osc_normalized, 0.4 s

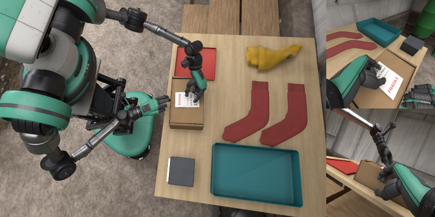R 376 6 51, 57 47 -67, 70 15 70, 27, tips 15 25 125, 24 68 125, 6 67 125, -10 41 66, -22 39 60. L 501 15 117, -43 -45 -79, -84 51 17, 14, tips 15 -34 125, 13 -81 128, 6 -44 74, -10 -40 66, -22 -39 59. Base. Camera 501 -318 996, -13 28 -95, 99 12 -10

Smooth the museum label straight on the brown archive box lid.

[0.000, 0.001, -0.003, 0.000, 0.000, 0.000, 0.42, 0.000, 0.000, 0.000, 0.000, 0.000, 0.000, 0.007, 0.001, 0.003, 0.000, 0.000, 0.000, 0.000, 0.000, 0.000, -0.197, -0.012, -0.005, -0.006, 0.009, 0.001, 0.92, 0.000, 0.000, 0.000, 0.015, 0.099, -0.009, 0.000, 0.000, 0.000, 0.000, 0.000, 0.000, 0.000, 0.000, 0.000, 0.000, 0.000, 0.000]
